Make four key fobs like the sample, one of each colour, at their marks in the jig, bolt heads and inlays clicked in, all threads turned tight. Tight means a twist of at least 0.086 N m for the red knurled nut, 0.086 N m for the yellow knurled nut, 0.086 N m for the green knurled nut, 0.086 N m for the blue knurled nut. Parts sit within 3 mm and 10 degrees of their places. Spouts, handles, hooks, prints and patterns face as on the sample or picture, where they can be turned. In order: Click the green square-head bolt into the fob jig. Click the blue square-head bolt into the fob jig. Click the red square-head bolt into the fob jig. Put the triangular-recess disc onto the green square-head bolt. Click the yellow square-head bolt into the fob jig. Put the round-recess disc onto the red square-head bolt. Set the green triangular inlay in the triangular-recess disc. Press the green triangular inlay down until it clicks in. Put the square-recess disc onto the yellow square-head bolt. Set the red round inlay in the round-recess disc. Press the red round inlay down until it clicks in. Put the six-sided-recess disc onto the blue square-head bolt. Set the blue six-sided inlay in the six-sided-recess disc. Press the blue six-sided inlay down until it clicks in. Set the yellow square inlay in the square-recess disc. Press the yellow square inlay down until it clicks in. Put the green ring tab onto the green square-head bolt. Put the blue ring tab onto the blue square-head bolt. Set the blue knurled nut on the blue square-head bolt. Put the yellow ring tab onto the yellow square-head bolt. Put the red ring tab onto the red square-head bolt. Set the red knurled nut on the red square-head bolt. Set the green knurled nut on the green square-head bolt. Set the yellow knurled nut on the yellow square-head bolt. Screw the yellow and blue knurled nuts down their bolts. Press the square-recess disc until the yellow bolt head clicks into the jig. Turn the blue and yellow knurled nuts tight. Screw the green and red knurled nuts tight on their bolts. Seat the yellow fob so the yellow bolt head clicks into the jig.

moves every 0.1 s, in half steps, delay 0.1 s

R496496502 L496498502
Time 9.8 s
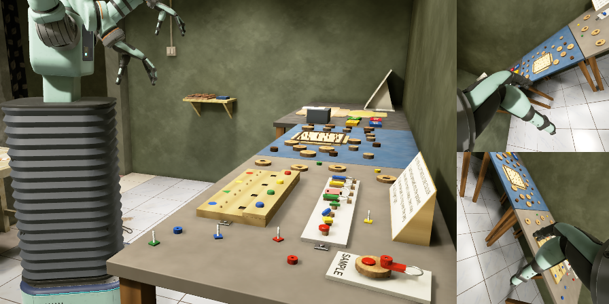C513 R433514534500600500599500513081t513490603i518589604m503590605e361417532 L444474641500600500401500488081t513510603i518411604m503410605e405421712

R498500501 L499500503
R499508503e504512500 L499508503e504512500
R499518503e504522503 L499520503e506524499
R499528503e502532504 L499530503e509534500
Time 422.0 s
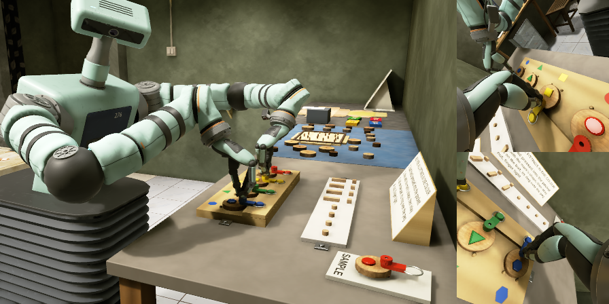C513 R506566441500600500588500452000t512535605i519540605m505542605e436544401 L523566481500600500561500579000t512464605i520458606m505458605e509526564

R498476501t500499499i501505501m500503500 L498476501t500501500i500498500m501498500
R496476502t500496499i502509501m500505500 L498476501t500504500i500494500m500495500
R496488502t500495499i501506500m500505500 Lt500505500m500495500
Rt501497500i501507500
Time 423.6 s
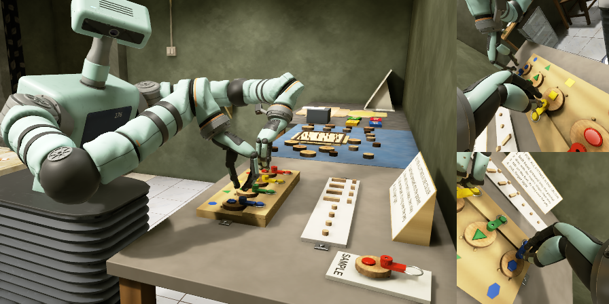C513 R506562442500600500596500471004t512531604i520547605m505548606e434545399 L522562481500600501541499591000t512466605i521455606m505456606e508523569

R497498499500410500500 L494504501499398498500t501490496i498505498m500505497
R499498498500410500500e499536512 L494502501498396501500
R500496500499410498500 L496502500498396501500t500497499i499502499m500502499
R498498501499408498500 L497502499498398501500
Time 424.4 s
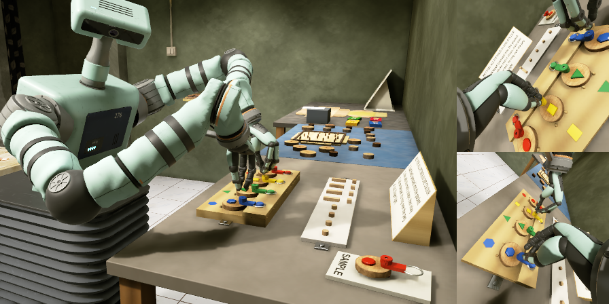C513 R506562441500600501541499591004t512531604i520547605m505548606e438552405 L521565480500600499413500549000t512464604i520457605m506457605e503500565

R499496503500422500500 L501518502
R499496503500436500500 L503522501500500500500
R498498501499464498500 L503530501i500501500
R500498500500488500500 L504536503t501491497i500502499m500503499
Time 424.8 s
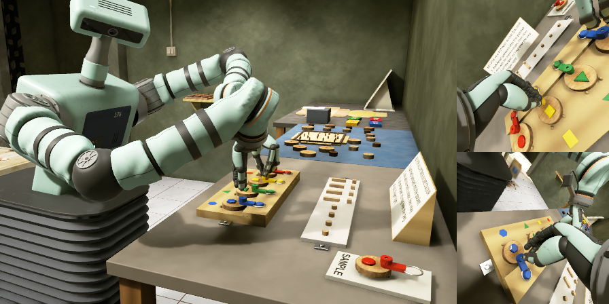C513 R506561441500600501491499600004t512531604i520547605m505548606e445545410 L522566480501600499411501546000t512465604i519459604m505458604e503501563

R502500499498498501500 Lt502489496
hold
hold
hold
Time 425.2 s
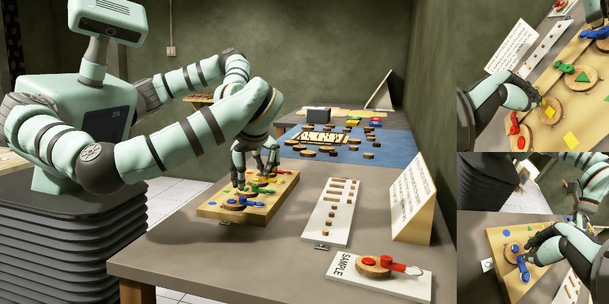C513 R505562441501600500486500599004t512531604i520547605m505548606e446545410 L522566480502600499411502546000t512466605i519461604m506459604e503501563

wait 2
R504496500
R506498499
R506498499
hold
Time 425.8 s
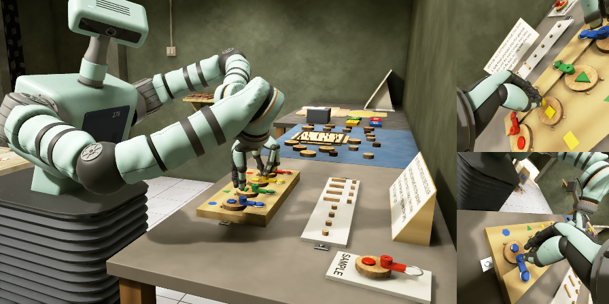C513 R506562441500600500486500599004t512531604i520547605m505548606e446545411 L522566480501600499411502546000t512466605i519461603m506459604e503502563

hold
L500536504504522503500
L500536504504544503500
L500536504502558504500
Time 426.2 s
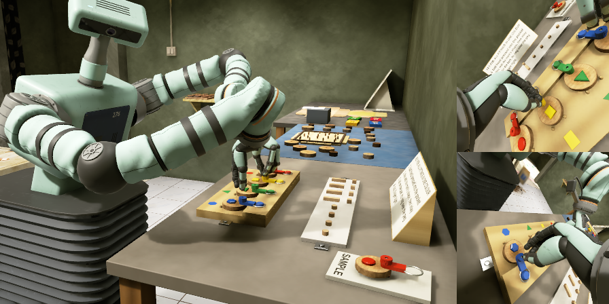C513 R506561441501600500486500599004t512531604i520547605m505548606e446544411 L522566480501600499414501552000t512466605i519461603m506459604e504502564

L502536504501568502500
L502536504503572501500
L502536504503572501500
L503536501503574501500
